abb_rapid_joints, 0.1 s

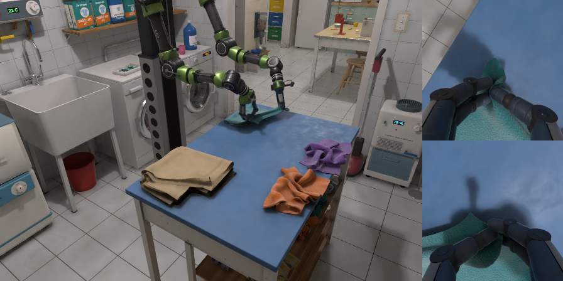R joints -6 9 84 35 -61 115, 598 -117 924, 18 0 -98, -50 -86 -9, 0, tips 0 -2 139, 12 2 142, -12 10 145. L joints -5 21 67 39 -56 106, 676 109 923, 24 -1 -97, 46 -88 12, 0, tips 0 5 140, 12 -9 144, -12 -8 144. Torso joints 780. Base. Camera 1268 -1390 1638, -51 70 -51, 82 57 -3
T_ROB_R: MoveAbsJ [-5.6,9.2,83.8,34.9,-61.4,114.9], vmax, fine, tool0;
T_ROB_R: g_MoveTo 0.0;
T_ROB_R: Set_thumb [0.0,-2.2,139.3];
T_ROB_R: Set_index [11.5,2.1,141.5];
T_ROB_R: Set_middle [-11.5,10.4,145.3];
T_ROB_L: MoveAbsJ [-5.5,20.7,67.0,39.1,-55.8,105.7], vmax, fine, tool0;
T_ROB_L: g_MoveTo 0.0;
T_ROB_L: Set_thumb [0.0,5.3,140.5];
T_ROB_L: Set_index [11.5,-8.8,144.3];
T_ROB_L: Set_middle [-11.5,-8.4,144.2];
Set_torso [780.3];
Set_base [0.0,0.0,0.0];

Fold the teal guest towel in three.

T_ROB_R: MoveAbsJ [-5.1,11.2,80.2,35.0,-60.7,114.9], vmax, fine, tool0;
T_ROB_R: Set_thumb [0.0,15.4,128.0];
T_ROB_R: Set_index [11.5,-9.5,135.3];
T_ROB_R: Set_middle [-11.5,-12.2,133.6];
T_ROB_L: MoveAbsJ [-4.9,23.7,60.3,41.2,-52.7,101.7], vmax, fine, tool0;
T_ROB_L: Set_thumb [0.0,-15.4,127.6];
T_ROB_L: Set_index [11.5,10.2,134.3];
T_ROB_L: Set_middle [-11.5,10.0,135.0];
